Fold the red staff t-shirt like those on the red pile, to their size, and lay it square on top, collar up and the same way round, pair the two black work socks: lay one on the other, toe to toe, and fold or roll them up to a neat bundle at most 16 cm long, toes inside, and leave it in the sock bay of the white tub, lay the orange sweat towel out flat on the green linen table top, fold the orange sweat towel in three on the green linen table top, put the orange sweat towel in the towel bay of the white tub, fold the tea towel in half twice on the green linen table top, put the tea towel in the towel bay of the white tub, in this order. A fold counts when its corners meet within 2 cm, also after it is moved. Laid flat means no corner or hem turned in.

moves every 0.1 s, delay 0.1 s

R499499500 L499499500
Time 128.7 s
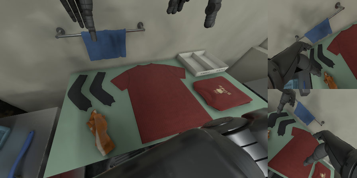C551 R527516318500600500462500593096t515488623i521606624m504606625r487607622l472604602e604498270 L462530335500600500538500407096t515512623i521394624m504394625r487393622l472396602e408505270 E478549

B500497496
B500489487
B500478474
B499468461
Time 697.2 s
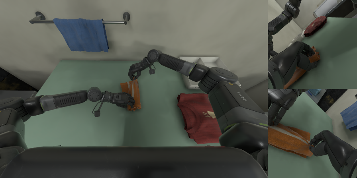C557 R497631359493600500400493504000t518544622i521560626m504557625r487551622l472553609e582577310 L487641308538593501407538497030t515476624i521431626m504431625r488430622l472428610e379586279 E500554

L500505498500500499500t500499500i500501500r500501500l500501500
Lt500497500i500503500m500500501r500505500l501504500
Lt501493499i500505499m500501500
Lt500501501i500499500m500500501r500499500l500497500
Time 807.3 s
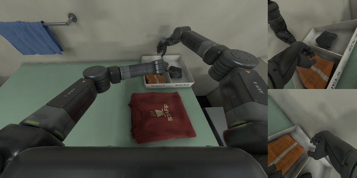C557 R549614409500600502461498592031t515524624i521570626m504570625r487570622l473573609e582560312 L549627370511598519450522416012t515466624i521440625m504440625r487442621l472439609e457578313 E500554

R503487497 L488476502497498502500t500504500i500496500m500496500r500494500
R502491498 L486479502497498502500t500505500i500495500m500495500r500494500l500493500
R501494498 L485481502497498501500t500504500i500496500m500496500r500496500e491486505
L485483502497498501500t500505500i500496500m500496500r500496500l500496500
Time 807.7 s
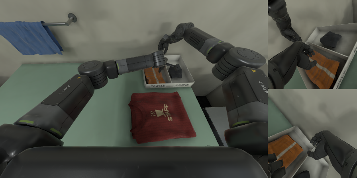C557 R551610409500600502461498592031t515524624i521570626m504570625r487570622l473573609e584558312 L545619371508598515452517414022t515472624i521434625m504434625r487434621l472432609e454573315 E500554

L486486502498498501500i500496500m500497500r500496500l500497500
L490491501
L493495500499499501500i500499500r500499500
hold
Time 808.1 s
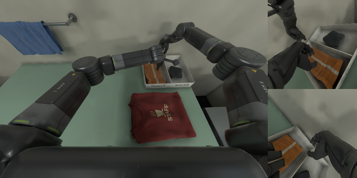C557 R551609409500600502461498592031t515524624i521570626m504570625r487570622l473573609e584557311 L540615372507599513454515412030t515476624i521430625m504431625r487429621l472428609e451569316 E500554

hold
hold
R498499498t500499500m500501500r500501500 L498500499r500501500
Rt500498500i500502500m500502500r500502500l500502500 L497503498501500499500t500498500i500502500m500502500r500503500l500502500
R497499496499501499500t500497500m500503500r500503500l500503500 L495508498t501497500m500501500
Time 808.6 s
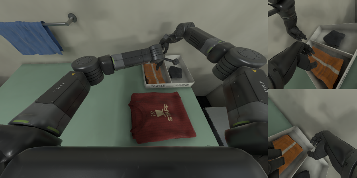C557 R551609409500600502461498592032t515524624i521570626m504570625r487570622l473573609e584558311 L540615372506599512454514412030t515476624i521430625m504430625r487430621l472428609e451569316 E500554

R497499495499502499500 L494512497502500499500t501490498i500505499m500503499r500504500l500505500
R496498494498502498500t500496500i500504500m500504500r500504500l500504500 L493514497503500499500t500497500i500504500m500504500
R496499494498502498500t500498500i500502500m500502500r500502500l500502500 L491516496503500499500t500497500i500502500m500502500r500505500l500505500
R496499495498502498500t500495500i500505500m500504500r500504500l500504500 L491517496503500498500t501490498i500506499m501504499
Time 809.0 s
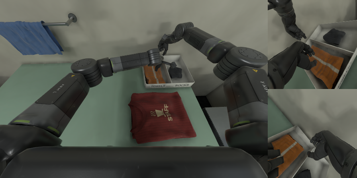C557 R550610407501600500463500593038t515520624i521573626m504574625r487574622l472576609e585557311 L538619372507599515455516412020t515469623i521435625m504434625r487434621l472432610e448572316 E500554

R496500495498502498500t501498500i500502500m500502500r500502500l500502500 L491517496502500498500t500499501i500503500m500504500r500504500l500505500
R496501495498502498500t501495500i500505500m500505500r500505500l500505500 L491517496503500498500t499500501i500503500m500504500r500503500
R496501494498502498500t500498500i500502500m500502500r500502500l500502500 L491517497t499501502i500502501m500504501r500504500l500504500
R496502494498502499500t500494500i500506500m500505500r500506500l500505500 L492516497503500499500t500497500i500503500m500504500
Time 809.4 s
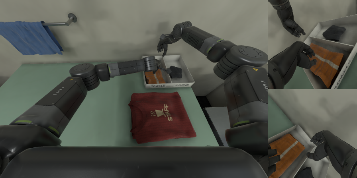C557 R549610406504600498465504594046t515517624i521577626m504578625r487578622l472580610e584556312 L535626371510598518455520413013t515467624i521439625m504438625r487439622l472438610e444577315 E500554

R497502495498502499500t500498500i500502500m500501500r500502500l500501500 L493514497502500499500t500496500i500504500m500504500r500503500l500502500e494507498
R497503496498502498500t500494500i500506500m500506500r500506500l501503500 L494510497502500499500t500494498m500502499
R497503496498502498500t500498500i500502500m500502500r500502500l500502500 L496507498t501487496i500506498m500503499
R497502496498502498500t500494500i500506500m500506500r500506500l500504500 L497511499t500499500i500501500m500501500
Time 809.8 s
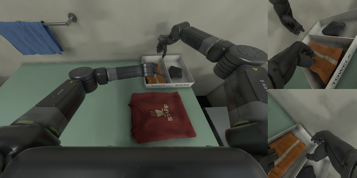C557 R548611404505600495468507595055t515512624i521582626m504582625r487583622l473584610e584556312 L533631370511597521455524414005t515463624i521443625m504443625r487443622l472441610e441581314 E500554

R497503495498502498500t500497500i500502500m500502500r500502500l500503500 L498517499t501495499i500503499m500502500
R497503496499503498500t500493500i500506500m500506500r500506500l500506499e496497502 L499520499t499506502i500499501m500500501
R498504496499503498500t500497500i500502500m500503500r500502500l500503499e496497502 L500517499t500499500i500501500m500501500
R498504497498502499500t500494500i500506500m500506500r500506500l500505498 L500512499t499505502i500499501m500499501
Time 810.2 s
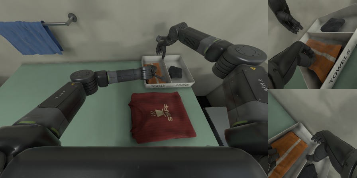C557 R548613403508599492471510595066t515506624i521587626m504587625r487588622l472590609e583555312 L532637370511597521455524414000t516458623i521445625m504444625r487443622l472441610e441584312 E500554

R497505497498502499500t500497500i500503500m500503500r500503500l500504499 L499507499t500503501m500499500
R497506497498502498500t500494500i500506500m500506500r500506500l500506497 Lt500504501
R497506497498502498500t500497500i500503500m500503500r500503500l500504498 Lt500505501i500499500
R498506497498502498500t500495500i500505499m500506500r500505500l499505498 L499502499
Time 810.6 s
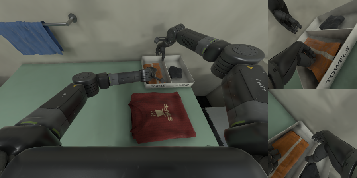C557 R547616402509599489474513596078t515501625i521593626m504593625r487594622l473594607e581555313 L532641370511597521455524414000t515459623i521445625m504444625r487443622l472441610e442586312 E500554

R499507498498502498500m500504500 Lt500506501
R499507498498502498500t500495500i500505500m500505500r500505500l500503499 Lt500507502
R498507498498502498500t500497500i500503500 Li500498501
R498508498498502499500t500496499i499504500m500505500r500505500l500503498 Lt500507502m500499501
